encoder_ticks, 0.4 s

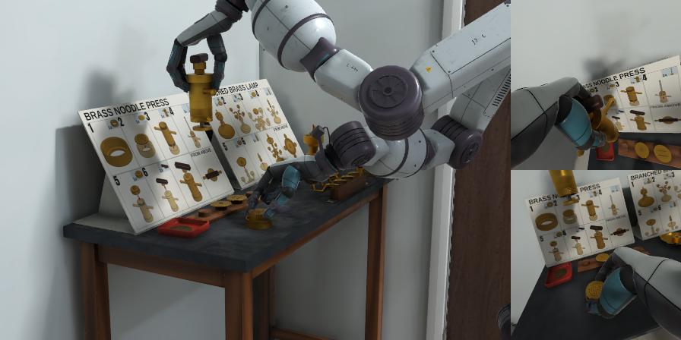R joints 33 8 -54 94 -23 -74 120, 684 128 40, 50 46 -74, 68 -74 0, 27, tips 22 29 153, 22 96 154, 9 56 79. L joints 63 13 -32 87 17 -96 34, 837 77 319, 0 0 -100, -100 -9 0, 43, tips 21 -22 153, 30 -86 155, 6 -85 154. Torso joints 556. Camera 458 1671 480, 15 -96 -22, -99 -15 0
2427,2144,1430,3121,1783,1201,3416,27,22,29,153,22,96,154,9,56,79,2761,2197,1686,3043,2237,958,2439,43,21,-22,153,30,-86,155,6,-85,154,556

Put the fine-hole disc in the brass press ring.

2424,2145,1430,3120,1781,1204,3418,28,22,28,153,22,97,154,9,56,79,2762,2197,1686,3044,2238,955,2439,28,24,-50,147,29,-67,150,7,-72,149,556
